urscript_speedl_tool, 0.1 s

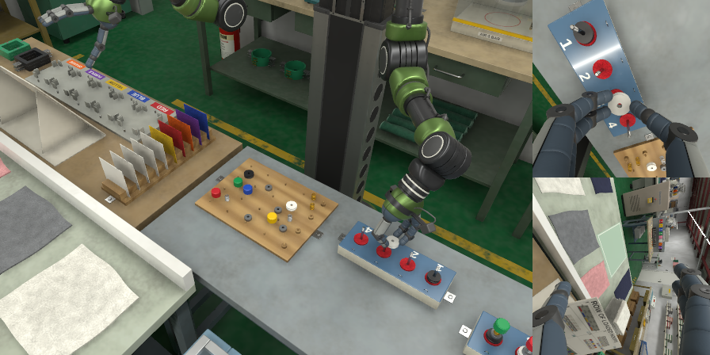R -480 495 993, -71 44 -55, -35 -90 -27, 126, tips 0 -75 146, 12 74 147, -12 74 147. L 275 792 621, 0 100 0, -92 0 -40, 22, tips 0 19 145, 12 -19 147, -12 -20 147. Base. Camera 897, -1 69 72, 100 1 0

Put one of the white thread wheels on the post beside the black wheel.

speedl(in_tool([0.000, 0.000, 0.000, 0.00, 0.00, 0.00]), a=5) # right
rq_move(0) # right
set_thumb([0.000, 0.000, 0.000]) # right
set_index([0.000, 0.000, 0.000]) # right
set_middle([0.000, 0.000, 0.000]) # right
speedl(in_tool([0.057, -0.065, 0.009, 0.00, 0.00, 0.00]), a=5) # left
rq_move(240) # left
set_thumb([0.000, 0.000, 0.000]) # left
set_index([0.000, 0.000, 0.000]) # left
set_middle([0.000, 0.000, 0.000]) # left
set_base([0.000, 0.000, 0.00])
